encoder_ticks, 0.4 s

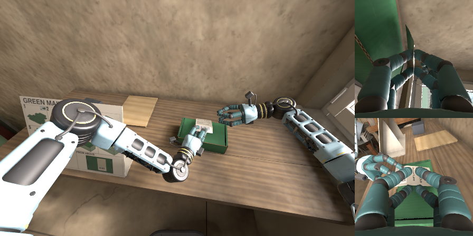R joints 43 53 -40 80 -50 70 -156, 542 -193 162, 14 93 -34, 95 -22 -21, 4, tips 19 -10 131, 19 10 131, -19 10 131, -19 -9 131. L joints 90 6 -129 107 -18 -75 -52, 500 -104 118, 86 -50 -11, 10 -3 99, 0, tips 18 5 130, 19 -6 130, -19 -6 130, -19 6 130. Torso joints 660. Base. Head 0 45. Camera 135 -2 563, 70 0 -71, 0 -100 0
2534,2654,1592,2958,1482,2847,274,4,19,-10,131,19,10,131,-19,10,131,-19,-9,131,3072,2121,580,3268,1847,1199,1458,0,18,5,130,19,-6,130,-19,-6,130,-19,6,130,660,0,0,2048,2048,2561

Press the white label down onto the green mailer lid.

2568,2554,1548,2906,1426,2803,281,4,19,-10,131,19,10,132,-19,10,131,-19,-10,131,3073,2165,613,3276,1887,1302,1427,0,18,-2,126,19,13,119,-19,12,120,-19,-12,120,659,0,0,2048,2049,2561
